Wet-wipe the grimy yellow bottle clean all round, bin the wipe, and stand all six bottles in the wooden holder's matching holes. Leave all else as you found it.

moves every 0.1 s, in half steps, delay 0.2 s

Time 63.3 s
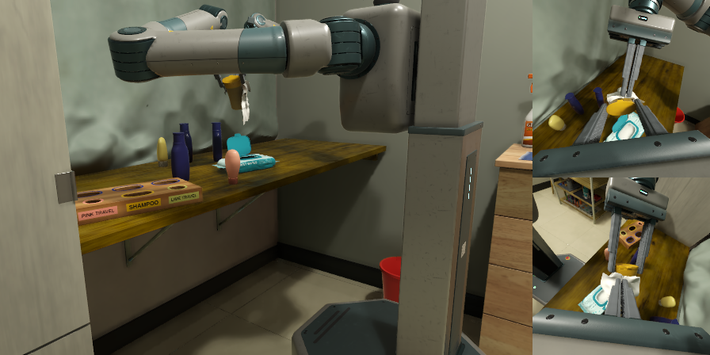C512 R475495601476578442404488525003e567465671 L471494594513562577598483498062e432480468

R522560580501504504500 L504496501494468459500
R516540556501504504500 L502496501495466455500
R508506517500504506500 L502496499495462451500e501508498
R498472477501504504500 L502496499495460449500
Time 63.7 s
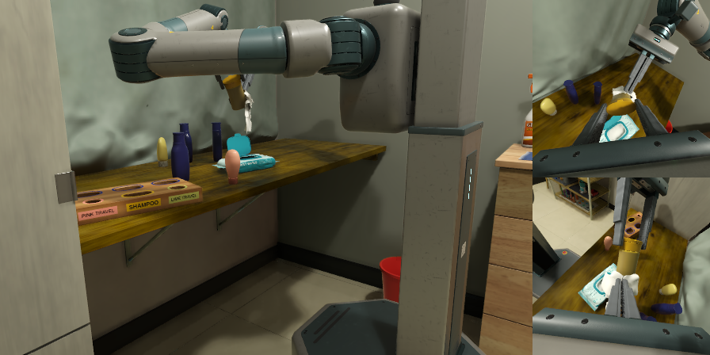C512 R478504614472577443405486527003e575471675 L471494594512563577592464515062e432481468

R487442441503504505500 L502496499494458447500
R481428423503504505500 L502496499494456445500
R481430424500504506500 L501498498493454442500
R487450447500504506500 L502498499493454440500
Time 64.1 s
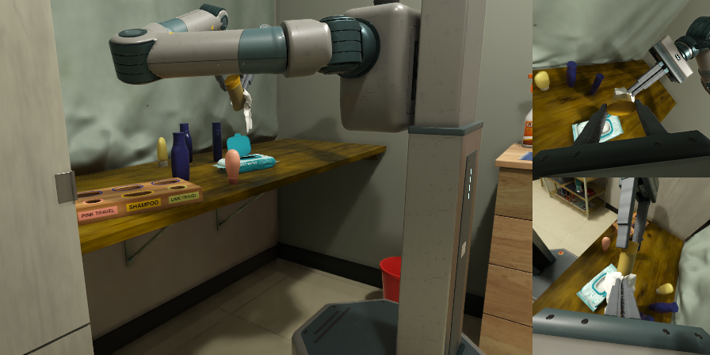C512 R477500611469577444406483529003e577471676 L471494594513562577572441536062e432481468

R497482487500504506500 L502498501491454440500
R505516526500504506500e522512510 L504496501491452440500e500504506
R513546566e543530518 L503496503489452439500
R517562583499504504500e551542520 L504496501491452440500
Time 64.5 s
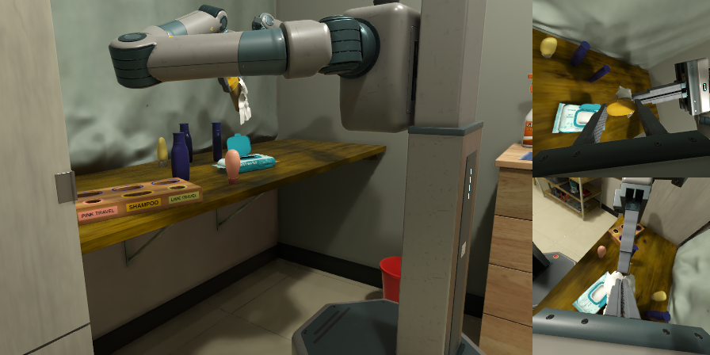C512 R475493603465576446407480531003e573466674 L471494593513562578538424554062e432483469

R516558581501504504500 L502496501491454442500
R510540555500504506500 L502496499492456444500
R499510512502504507500 L502496499492456444500
R489482470501504504500 L502496499494458447500
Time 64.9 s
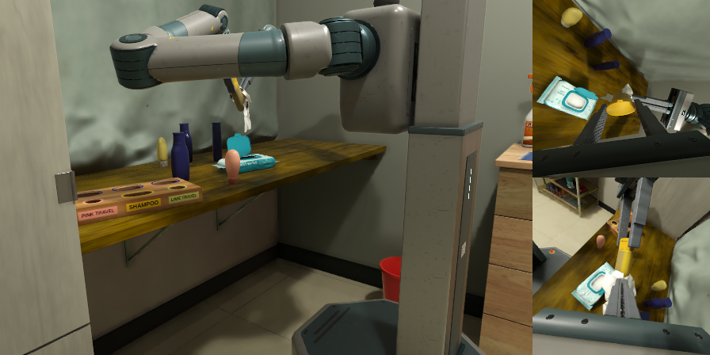C512 R477502616462575446408478533003e580471677 L471494594513562577496423563062e432484469

R481454431501504504500 L502496499495460449500
R478442413501504504500 L502496499494464453500
R481442416502504507500 L502498499495466455500
R487460439500504506500 L502498499494468459500e501504498
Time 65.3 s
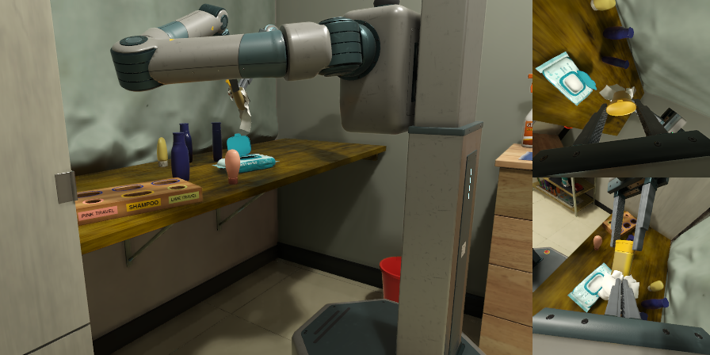C512 R475499611459574447410475535003e581471677 L471494594512562577459432561062e432485470

R497490479500504506500 L502498499496470462500
R508522523500504506500 L502498501495472465500
R516550562500504506500 L504498501496476468500
R522564580500504506500 L504498501495478472500
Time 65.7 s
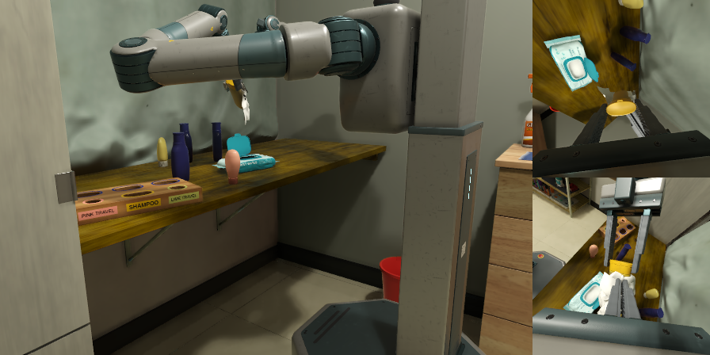C512 R473494603455574449411472537003e576466675 L471494593513562578434447553062e432486470

R523562577501504504500 L504496501497478472500
R519544551501504504500 L502496499497480474500
R512514507501504504500 L502496499499480475500
R505484466501504504500 L502496499498482477500
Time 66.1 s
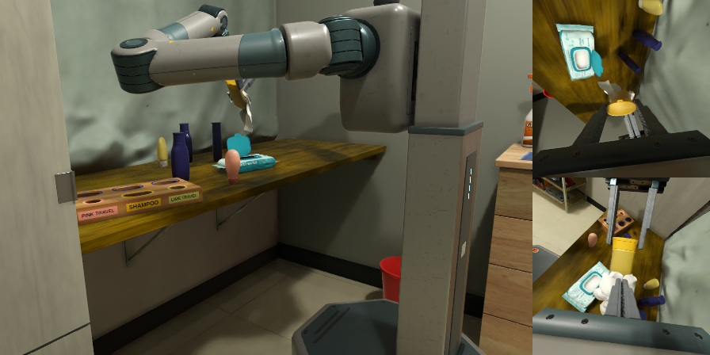C512 R476503615452572450413469539003e585473678 L471494594513562577420460545062e432486470

R496456429501504504500 L502496499498482477500
R493440411501504504500e458452487 L502496499498482477500
R494440414500504506500 L502496499499480475500
R498458437500504506500 L502498499499480473500
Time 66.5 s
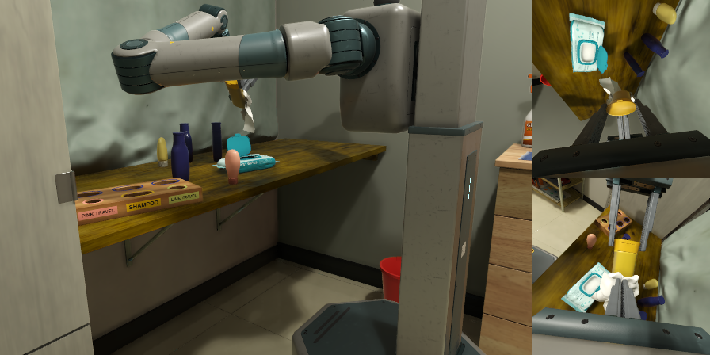C512 R477501610449571452415467541003e586473678 L471494594513562577411473537062e432487471

R505488481500504506500 L502498499498478470500
R514518526501504504500 L502498501496476468500
R520544565501504504500 L502496501495474465500
R523556585500504506500 L504496501495472464500
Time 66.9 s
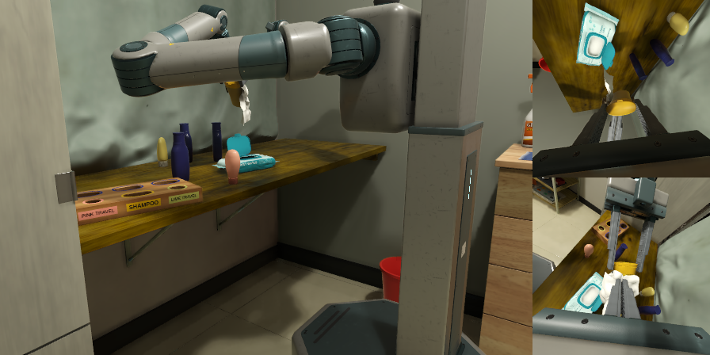C512 R476495601446570454417464542003e582467677 L471494593513562578404487526062e432488471

R521552582500504506500 L504496501494468461500
R517536559501504504500 L502496499494466459500
R506506518501504504500 L502498499494464455500
R496476476501504504500 L501498496495462451500
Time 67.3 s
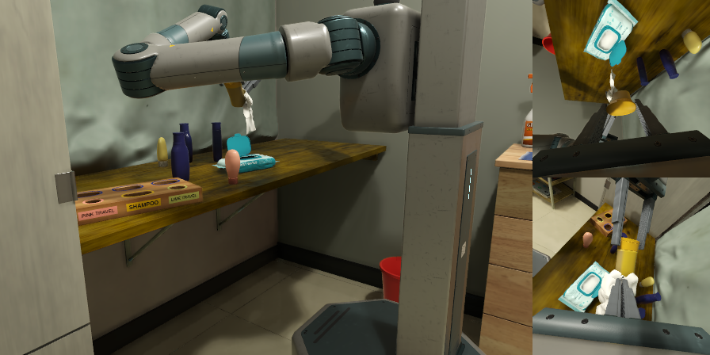C512 R479504614442568455419461544003e592474680 L471494594513562578401508510062e433488471

R486448436501504504500 L501498498493460448500e501506502
R483434417503504505500 L502496499492458446500
R484434419502504507500e448450486 L502496499492456444500
R490454444500504506500 L502498499491454442500
